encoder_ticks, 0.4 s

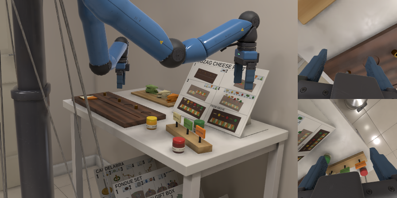R joints -16 47 69 0 -115 16, 648 -50 241, 0 0 -100, 0 -100 0, 94. L joints 69 14 94 0 -108 -82, 234 626 84, -1 0 -100, -21 -98 0, 85. Torso joints 782. Base. Camera 131 -1271 520, 13 96 -26, 99 -13 2
1863,2577,2830,2048,738,2233,94,2836,2211,3116,2044,815,1119,85,782,0,0,2048

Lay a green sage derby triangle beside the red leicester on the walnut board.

1863,2577,2829,2048,738,2233,94,2721,2389,2878,2046,878,1610,85,782,0,0,2048
